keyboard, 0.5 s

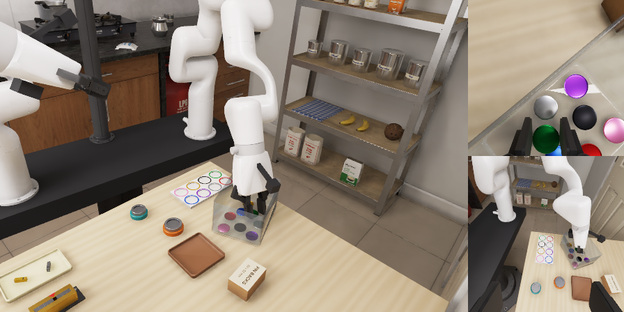R -260 256 639, 57 56 60, 77 -10 -63, 89. L 101 595 719, 17 94 -30, -87 0 -49, 31. Camera 1399, 4 52 85, 100 -7 0

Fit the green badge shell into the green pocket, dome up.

L> r9 x3
